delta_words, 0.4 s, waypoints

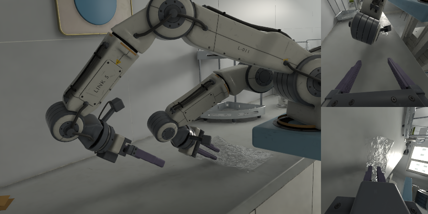R 144 350 928, 63 55 55, 41 -84 36, 13. L -51 281 740, 62 57 54, 66 0 -75, 80. Camera 379, -1 20 98, 100 7 0

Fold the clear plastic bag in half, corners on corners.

R left 21 up 47 near 18 tipnear 15 tipleft 17 L right 1 away 1 tipaway 0
